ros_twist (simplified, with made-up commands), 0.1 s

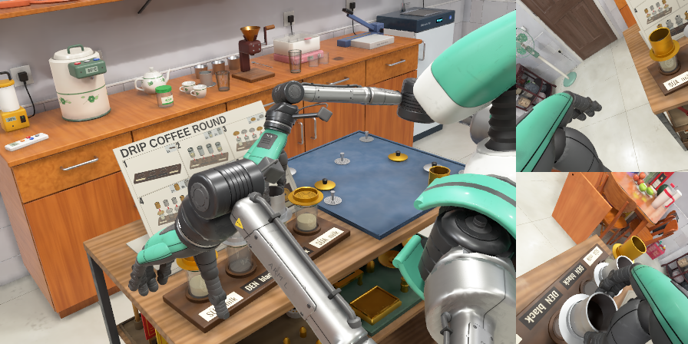R 516 30 152, 0 0 -100, -2 100 0, 46, tips 15 15 124, 24 76 125, 6 76 125, -10 43 56, -22 41 51. L 350 447 243, 0 0 -100, -100 1 0, 96, tips 15 12 123, 21 -106 124, 4 -106 125, -13 -107 122, -28 -104 102. Base. Camera -84 818 685, 56 -70 -43, -80 -60 -7

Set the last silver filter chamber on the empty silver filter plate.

right_twist: {linear: {x: 0.001, y: 0.001, z: 0.006}, angular: {x: 0.00, y: 0.00, z: 0.00}}
right_gripper: {position: 0.048}
right_thumb: {thumb_x: -0.001, thumb_y: -0.026, thumb_z: 0.000}
right_index: {index_x: 0.002, index_y: 0.020, index_z: 0.000}
right_middle: {middle_x: 0.000, middle_y: 0.015, middle_z: 0.000}
right_ring: {ring_x: 0.000, ring_y: 0.000, ring_z: 0.000}
right_little: {little_x: 0.000, little_y: 0.000, little_z: 0.000}
left_twist: {linear: {x: 0.000, y: 0.000, z: 0.000}, angular: {x: 0.00, y: 0.00, z: 0.00}}
left_gripper: {position: 0.096}
left_thumb: {thumb_x: 0.000, thumb_y: 0.000, thumb_z: 0.000}
left_index: {index_x: 0.000, index_y: 0.000, index_z: 0.000}
left_middle: {middle_x: 0.000, middle_y: 0.000, middle_z: 0.000}
left_ring: {ring_x: 0.000, ring_y: 0.000, ring_z: 0.000}
left_little: {little_x: 0.000, little_y: 0.000, little_z: 0.000}
cmd_vel: {linear: {x: 0.000, y: 0.000}, angular: {z: 0.00}}
